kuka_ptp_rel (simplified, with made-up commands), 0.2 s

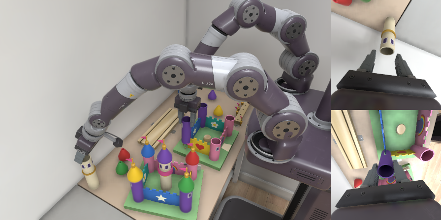R joints -37 32 25 90 0 33 -56, 394 62 167, 1 0 -100, -100 -6 -1, 42. L joints 24 45 25 63 15 18 -23, 622 419 186, 48 12 -87, -24 97 0, 55. Torso joints 743. Base. Camera 62 745 784, 44 -68 -59, -85 -52 -3

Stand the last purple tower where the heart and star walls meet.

R: PTP_REL {A1 0.02, A2 0.59, A3 0.25, A4 -0.24, A5 -0.01, A6 -0.61, A7 -0.01}
R: GRIP(39.6)
